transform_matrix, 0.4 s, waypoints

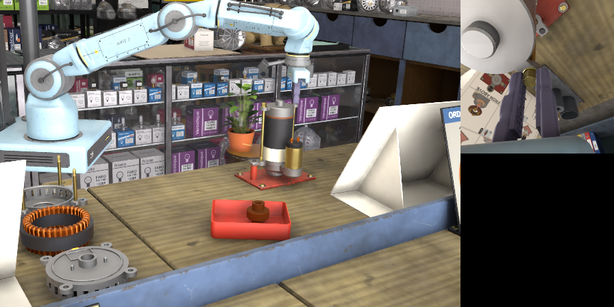R 754 -55 223, 0 0 -100, -10 100 0, 12. Base. Camera 615 -1600 527, -2 96 -29, 100 3 3
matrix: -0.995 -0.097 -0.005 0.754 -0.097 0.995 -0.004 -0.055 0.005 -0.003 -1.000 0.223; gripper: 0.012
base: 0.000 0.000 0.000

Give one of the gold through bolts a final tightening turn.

matrix: -0.936 0.352 -0.005 0.757 0.352 0.936 -0.003 -0.055 0.004 -0.004 -1.000 0.223; gripper: 0.000
